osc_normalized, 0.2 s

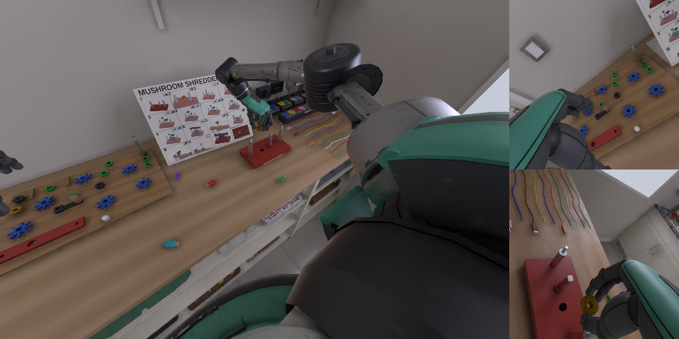R 523 -415 149, 0 1 -100, -73 -68 -1, 23, tips 15 27 124, 24 66 125, 6 65 125, -10 43 56, -22 42 50. L 486 189 279, 0 0 -100, -100 0 0, 96, tips 15 12 123, 21 -106 124, 4 -106 125, -13 -107 122, -28 -104 102. Base. Head -37 46. Camera 79 -49 528, 53 -42 -74, -60 -80 2

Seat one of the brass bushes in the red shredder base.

[-0.012, -0.022, -0.011, 0.000, 0.000, 0.000, 0.82, 0.000, 0.000, 0.000, 0.000, 0.000, 0.000, 0.000, 0.000, 0.000, 0.000, 0.000, 0.000, 0.000, 0.000, 0.000, 0.000, 0.000, 0.000, 0.000, 0.000, 0.000, -1.00, 0.000, 0.000, 0.000, 0.000, 0.000, 0.000, 0.000, 0.000, 0.000, 0.000, 0.000, 0.000, 0.000, 0.000, 0.000, 0.000, 0.000, 0.000, 0.000, 0.000]
